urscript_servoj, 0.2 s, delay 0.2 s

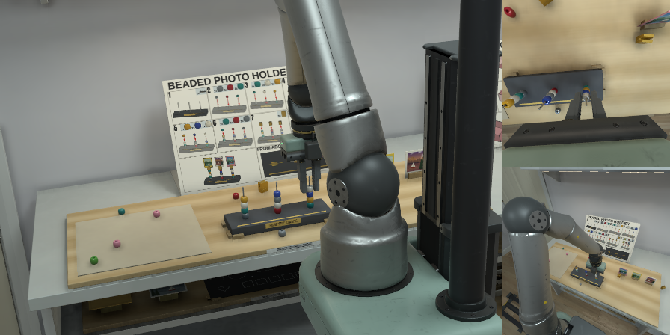R joints 67 21 -30 129 18 34 -21, 19 -382 86, 0 0 -100, -100 -3 0, 18. Torso joints 492. Base. Camera 416 990 682, -18 -92 -36, -97 22 -6
servoj([1.1691, 0.3588, -0.5154, 2.2485, 0.3095, 0.5994, -0.3752])
rq_move(214)
set_torso([0.492])
set_base([0.000, 0.000, 0.0000])

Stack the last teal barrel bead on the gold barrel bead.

servoj([1.1626, 0.3492, -0.5223, 2.2470, 0.3008, 0.6091, -0.3678])
rq_move(189)
